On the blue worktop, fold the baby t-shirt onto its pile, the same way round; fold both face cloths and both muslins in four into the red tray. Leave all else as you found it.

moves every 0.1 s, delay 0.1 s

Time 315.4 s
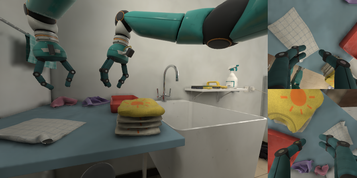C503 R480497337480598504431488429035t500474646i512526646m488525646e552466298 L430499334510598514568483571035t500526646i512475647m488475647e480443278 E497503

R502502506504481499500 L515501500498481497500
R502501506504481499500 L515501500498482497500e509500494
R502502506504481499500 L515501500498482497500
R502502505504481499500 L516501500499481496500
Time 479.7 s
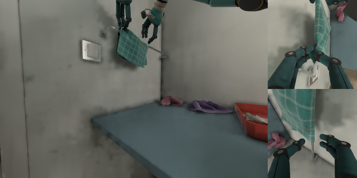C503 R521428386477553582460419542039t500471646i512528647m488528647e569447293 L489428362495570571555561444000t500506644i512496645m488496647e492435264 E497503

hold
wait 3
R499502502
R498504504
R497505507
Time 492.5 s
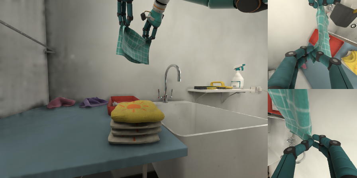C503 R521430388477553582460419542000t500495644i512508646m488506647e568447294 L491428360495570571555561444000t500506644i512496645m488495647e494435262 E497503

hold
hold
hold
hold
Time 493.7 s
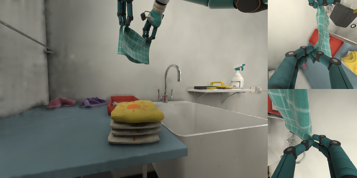C503 R521430388477553582460419542000t500495644i512508646m488506647e568447294 L491428360495570571555561444000t500506644i512496645m488495647e494435262 E497503

Rt500510495m500489495 Lt500474483i500519489m500523486
Ri500490495 Le501493494
Li500520489e501488492
Le501490492
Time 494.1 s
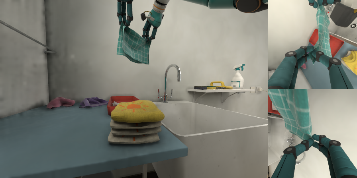C503 R521430388477553582460419542000t500495644i512507646m488506647e568447294 L491427360495570571555561443000t500506644i512496645m488496647e494433260 E497503

Le501491492
Re504495498
Re507492496
R500501500e507489496
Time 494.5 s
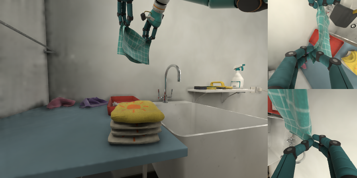C503 R520430388477553582460419542000t500495644i512507646m488506647e568446293 L491428360495570571555561444000t500506644i512496645m488496647e495431258 E497503

Re508486494
R500502500e508487494
Re507485493
R501500500499499500500e507484492
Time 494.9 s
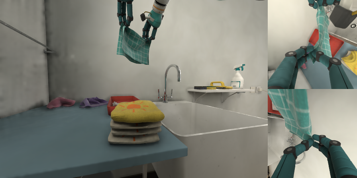C503 R520430388478553582460418542000t500495644i512507646m488506647e572439290 L491428360495570571555561444000t500506644i512496645m488496647e495431258 E497503

R500501499e505486493
R500502500e504487493 Le500501500
Re503485491 L499500500
R499505496499502500500 L494504499499503500500
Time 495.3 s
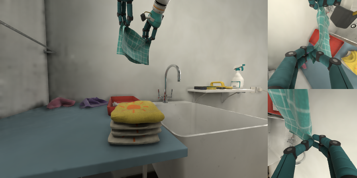C503 R520430388477553582459419541000t500495644i512507646m488506647e574433287 L491428360495570571555561444000t500506644i512496645m488496647e495431259 E497503

R494505490498504500500 L488505497499506500500
R489511486497507500500 L481511495499509500500
R485514482496510500500 L475515495499512500500e503498495
R483515480496511500500 L471517495498513499500e498494498
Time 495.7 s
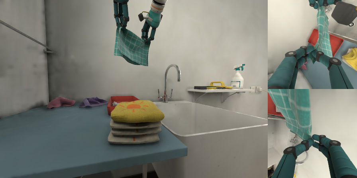C503 R518432384482555582462420546000t500495644i512507646m488506647e574432286 L486430359501571570551561439000t500506644i512496645m488496647e496431257 E497503

R482515481496510500500 L470517495497513499500e493493502
R480515483496509500500 L471517496497512500500
R480518485495509500500 L472518497498511501500
R479515485495508501500 L471516498498511501500
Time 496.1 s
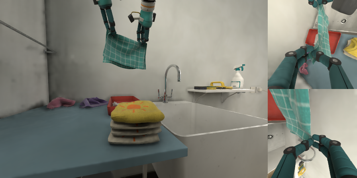C503 R509440375496561580471423557000t500495644i512507646m488506647e567430286 L473439357516573566537558427000t500506644i512496645m488496647e493429259 E497503

R477516485495508501500 L471517498497510500500
R476516486495508501500 L471518498497509500500
R475516487494507501500 L470518499498509500500e480493512
R475516487494507501500 L470517500498509501500
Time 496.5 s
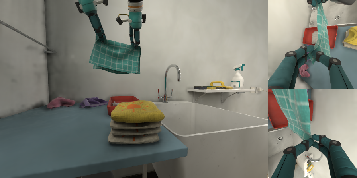C503 R501446369503565576479427565000t500495644i512507646m488506647e560430287 L462445356524575561527556421000t500506644i512496645m488495647e487427263 E497503

R475516487495507501500 L471517500497509501500
R475516486496507501500e472500497 L472518500497509501500
R475516486495507501500 L473516500498509500500
R475515485495508502500 L474516499498509501500
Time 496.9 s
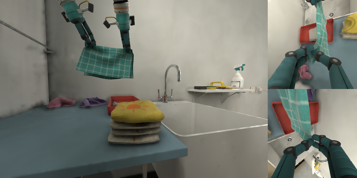C503 R490453364510571569487432572000t500495644i512507646m488506647e548431287 L449453356532577555515553417000t500506644i512496645m488495647e478426269 E497503

R476515485496508503500 L474516499498510501500
R476515485497508503500 L475516499498510502500
R476515485497509502500 L475516499498510502500e474500510
R476514485497509502500 L476516499498509502500e474501510
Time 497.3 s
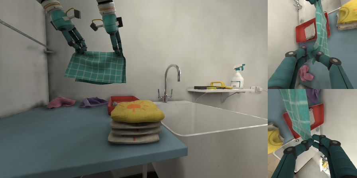C503 R479460357515576563498436577000t500495644i512507646m488506647e535433285 L438460356538579548502551414000t500506644i512496645m488495647e467427275 E497503

R475513484497509503500 L476516499498509501500
R476515484496509503500 L477517499497510502500
R476513484496508503500 L478514499498510502500e473505508
R481511487497506502500 L482512499498507501500e478501503
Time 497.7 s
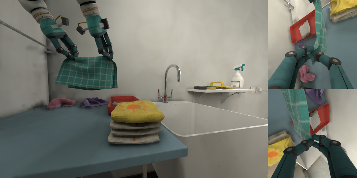C503 R468468349521580556513441580000t500495644i512507646m488506647e517439280 L427468355543582538486547413000t500506644i512496645m488495647e452429281 E497503

R486508490498505501500e478504487 L488508499499505501500e483499502
R493503495e487500490 L494503499500503501500
R498502498500501500500
hold
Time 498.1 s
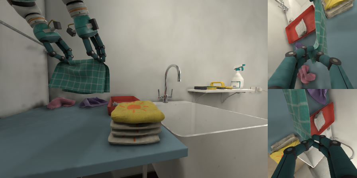C503 R463471345523582552519444580000t500495644i512507646m488506647e511440276 L422471355544583534480546414000t500506644i512496645m488495647e448429281 E497503

hold
L500500500
R500500500
hold
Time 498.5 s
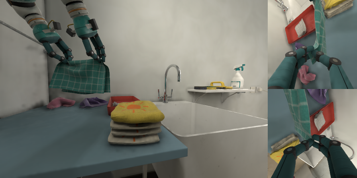C503 R463471345523582552519443580000t500495644i512507646m488506647e511440276 L422471355544583534480546414000t500506644i512496645m488495647e448429281 E497503

R499500501
hold
hold
hold
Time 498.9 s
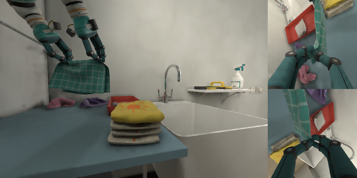C503 R462471346523582552519444580000t500495644i512507646m488506647e510440276 L422471355544583534480546414000t500506644i512496645m488495647e448429281 E497503

hold
hold
Le498496498
Le495492496
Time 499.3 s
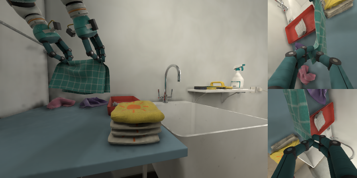C503 R462471345523582552519443580000t500495644i512507646m488506647e510440276 L422471355544583534480546414000t500506644i512496645m488495647e448428281 E497503

Le493489494
R498502498 L499502500500501500500
R495504497500501501500 L496504501500502500500
R491510495499502501500 L493511501499502501500
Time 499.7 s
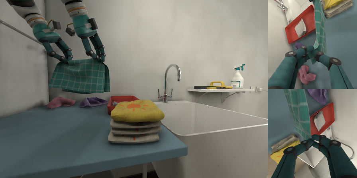C503 R462471345523582552519443580000t500495644i512507646m488506647e510440276 L422471355544583534479546414000t500506644i512496645m488495647e446425280 E497503

R488515494499503501500 L490515501499503501500e489504503
R488516493500503501500 L489517501500504501500e484502503
R488516494500503501500 L489517501500504501500e485502501
R489518495499503501500 L491519500499503501500e487503501
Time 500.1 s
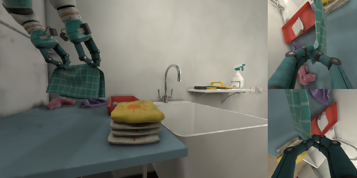C503 R457477342524583551523444580000t500495644i512507646m488506647e505444273 L418478355545584531474545415000t500506644i512496645m488495647e441427281 E497503

R490517495499504502500 L492518501500503501500e489504502
R492518495499504502500 L493518501500504501500e491507504
R494518496500503501500 L495518501499504501500e491509505
R496519497500503501500 L496519500499504501500
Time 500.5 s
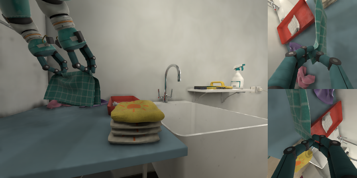C503 R453485340524584548529446579000t500495644i512507646m488506647e498451268 L415485356545585528469544416000t500506644i512496645m488495647e436429282 E497503

R497519498499503501500 L497519500500504501500
R497518499499502501500e490514492 L499518501
R498519500e497510501 L500520500500501500500
R499521500500501500500e511503513 L500521500
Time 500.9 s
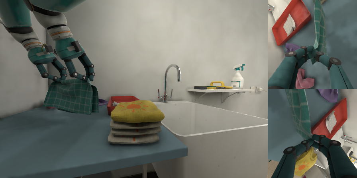C503 R452494339525585546533447579000t500495643i512507646m488506647e496456267 L414494356546585526465544417000t500506644i512496645m488495647e434434284 E497503

R501521501e514501516 L500521500
R501521498499501500500 L499520497499500500500e505512506
R497511494499500501500 L497510494
R495512487 L495512488499501501500
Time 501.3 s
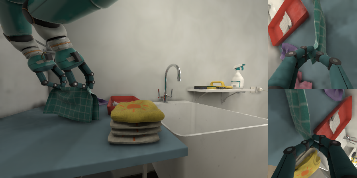C503 R451502339526585546533448578000t500495643i512507646m488506647e500457272 L413502355546585525465543417000t500506644i512497645m488495647e435437286 E497503

R493510483499500501500 L493509483498500501500
R493510481498500501500 L493509481498500501500
R493510482498500501500 L493510482
R493510483498500501500 L493510484498500501500
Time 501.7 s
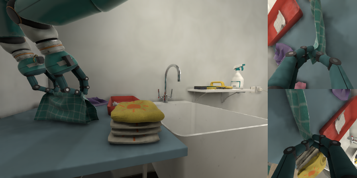C503 R448506332524586544534449579000t500495643i512507646m488506647e502457275 L410507348545586523464541416000t500506644i512496645m488495647e437437286 E497503

R493510484498500501500 L493510484
R494510484498500501500 L494510484498501500500
R494511484498500500500 L494510484498501500500
R494511484498500500500 L494511484498500501500
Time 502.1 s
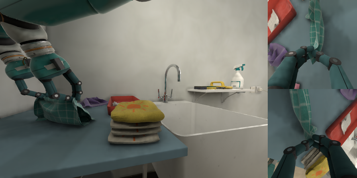C503 R445511324524588542535452581000t500495643i512507646m488506647e502458275 L407512340545587521464539415000t500506644i512496645m488495647e438437286 E497503

R493511484498500501500 L494511485498500501500
R494511485498500501500 L494511485498500501500
R494513486498500501500 L494513485498500501500e503507503
R494513486498500501500 L494513486e502509504
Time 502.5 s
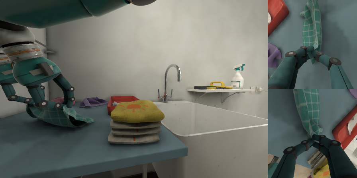C503 R442515318523589540535454582000t500495643i512507646m488506647e502459275 L404516334543588519463536414000t500506644i512496645m488495647e438438286 E497503

R494514486498500501500 L494513487498500501500
R495514487 L495514487498500501500
R495514487498500501500 L495515486498500501500e502510504
R495514487 L495514487498500500500e501511504
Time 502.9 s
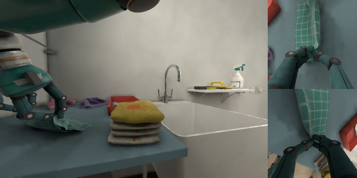C503 R440522312522590538535457583000t500495643i512507646m488506647e500462274 L402522328542589517463534413000t500506644i512496645m488495647e439441288 E497503

R495515487498500501500 L495514488498500500500e501512504
R495515488498500501500 L495514488498500501500e501512504
R495516488498500501500 L495516488e502515505
R496513490e497505497 L496514490499501501500e501513505
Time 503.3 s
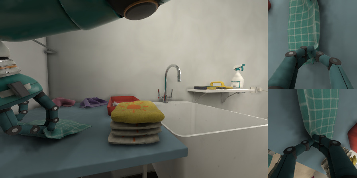C503 R438528307520591535536460584000t500495643i512507646m488506647e499466273 L400529323541590514463531412000t500506644i512496645m488495647e439446290 E497503

R497510492499500500500e496503496 L497511492e500509503
R498505495499500500500 L498505496499500500500
hold
hold
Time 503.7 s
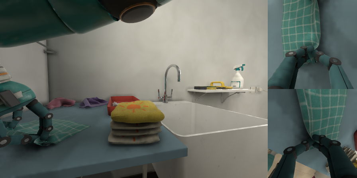C503 R436532304520592534536461585000t500495643i512507646m488506647e498467272 L398533320541590513463530412000t500506644i512496645m488495647e440451291 E497503

hold
L500500500
R499501499t500505497i500494497m500494496 L499501498t500480488i500513493m500517490
R498502497t500488501i500510500m500510500 L499502496t500502498i500493500m500496498
R498502496t500471503i500525501m500527501 L498502496t500526502i500472502m500474500
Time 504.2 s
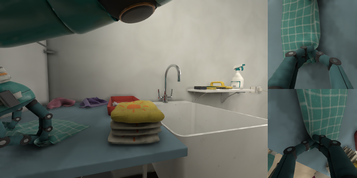C503 R436532303520592534536461585000t500494643i512508646m488507646e498468272 L398533319541590513463529412000t500506643i512496645m488494646e439451291 E497503

R498501496t500467503i500529501m500527501 L498500496t500530502i500473502m500468500e502504501
R498499495t500475501i500524500m500525500 L498499496t500532502i500471501m500470501e501503501
R498501493t500478500m500513499 L499500496t500517500m500483500e499496499
R497501494t500480500 L498499495t500513501i500491500m500494500
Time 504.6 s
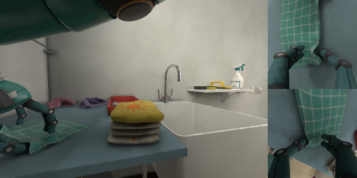C503 R435531302520592534536461584048t500471644i512536647m488535647e497467271 L397532318541590513462529412052t500533645i512465647m488464647e439451291 E497503

R497501494t500480501i500502500 L497499495t500511501
R497500494t500482501 L497498496
R498499494t500483501 L498496496t500507500
R498496494t500485501 L499494496e498490497
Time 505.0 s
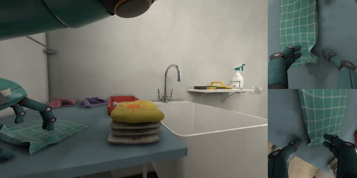C503 R435530300520592534536461585062t500459644i512538647m488538647e497466271 L396531316541590513463529412064t500543646i512462647m488462647e439449291 E497503

R498493495 L499491497t500499500e498487496
R499489496499500500500t500494501 L499487498t500496500e499488496
R500485499498500501500t500506501 L499484499499500501500t500495500e499483494
R501480502497500502500t500511501 L501481501498500501500e499479492
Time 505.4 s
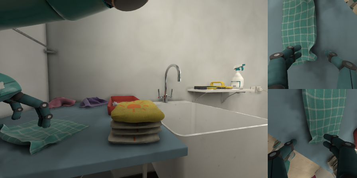C503 R434526298520592533536462585073t500448645i512538647m488538647e497465271 L396527315541590513463529412063t500542646i512462647m488462647e438446289 E497503

R501480503496500502500t500511500 L502481503498500501500e499480492
R501486503t500507500 L500487503e500486494
R500496501499500500500 L500496501499500500500
hold
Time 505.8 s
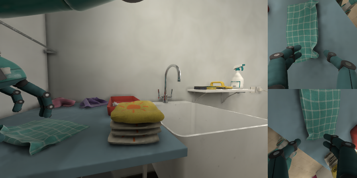C503 R434520299517594529537466587061t500460646i512538647m488538647e498461272 L396521316540591511462527411061t500540646i512462647m488462647e438438286 E497503

hold
R504496502499497501500 L502496501499497501500e503494498
R508491504498494502500 L504490502499494502500e507489496
R513486508497490503500 L506485504498490503500e514488495
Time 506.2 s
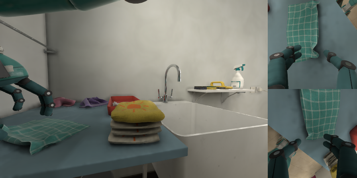C503 R436518300515595528534468589061t500460646i512538647m488538647e502459275 L397519316538592511466525409060t500539646i512462647m488462647e439435285 E497503

R515483509496487504500e530492524 L507482505497487504500e516486491
R515484509495486505500 L508484505497486504500e518486492
R514487508495487505500 L507486505497486504500e517489493
R512488507496487504500 L505487505497486504500e518492494
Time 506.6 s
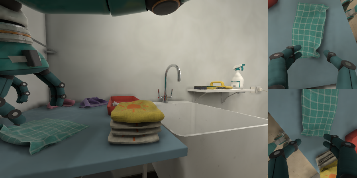C503 R441512303504597525519475595061t500460646i512538647m488538647e512457283 L400512318531594514481520404060t500539646i512462647m488462647e444431283 E497503

R511491506496486504500 L505489504497486504500e518496496
R510494506496486504500e524507514 L506493503496486504500e519501498
R510492507496486505500e523508513 L505492504496486505500
R509495506496486505500e522506511 L504494503497486505500
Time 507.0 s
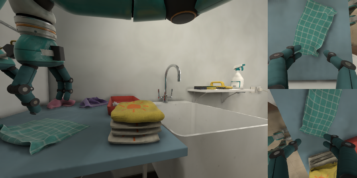C503 R446508306491598518498482598061t500460646i512538647m488538647e526458291 L402508320520597514503513401060t500539646i512462647m488462647e454429281 E497503

R508494506496486504500 L504493503497487504500
R507496504496487504500 L504496502497487504500
R506497504496487504500 L503497503497487504500
R505499503496489504500 L503498502497489503500
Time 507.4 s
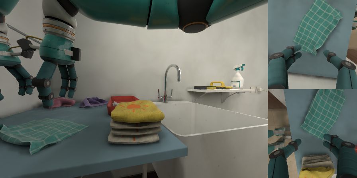C503 R449506308483598511481486597061t500460646i512538647m488538647e532459293 L403506321512598513520511403060t500539646i512462647m488462647e460430280 E497503

R503500502497492503500 L502499501498492503500
R501500501
L500500500500499500500
hold
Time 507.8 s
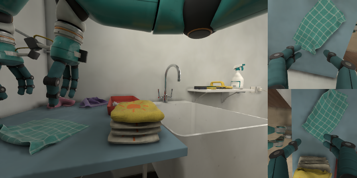C503 R450505309479597506472488595061t500460646i512538647m488538647e536461295 L404505321508599512529509405060t500539646i512462647m488462647e464433280 E497503

hold
R502499502501497500500 L499502506500499500500
R504498504501494500500 L498503513501498500500
R506497506502492500500 L497506520501497501500
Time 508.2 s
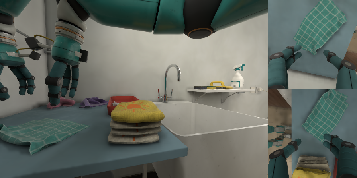C503 R450505309478597506469487594061t500460646i512538647m488538647e536461295 L404506323508599512530509405060t500539646i512462647m488462647e463433281 E497503

R507497508503490499500 L497508525502496501500e490509508
R508496509503488499500 L497508527502496500500
R508496509503488500500 L496508525502496500500
R509496509503489500500 L496510523502496501500
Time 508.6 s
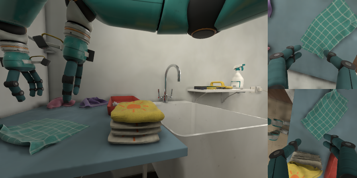C503 R453503313478597507455484588061t500460646i512538647m488538647e538461295 L402509333507599515535511407060t500539646i512462647m488462647e460437284 E497503

R509496509503489500500 L496510522503496501500
R509496508503488499500 L496511520503496501500
R509496508503488499500 L496511519503496501500
R508496509503488500500 L496511518502496501500
